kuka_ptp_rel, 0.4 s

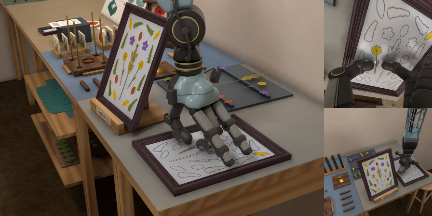R joints 6 48 -10 114 12 16 42, 631 -165 14, 2 -7 -100, 40 -91 8, 18, tips 0 -22 158, 30 125 157, 0 19 160, -30 124 158. Torso joints 618. Camera 252 -1013 560, 30 85 -44, 93 -36 -4

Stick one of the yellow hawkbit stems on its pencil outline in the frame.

PTP_REL {A1 1.04, A2 0.50, A3 -0.04, A4 -1.57, A5 -0.27, A6 1.01, A7 -0.67}
SET_index({index_x 0.0, index_y 1.3, index_z -1.4})
SET_ring({ring_x 0.0, ring_y 0.9, ring_z -1.2})
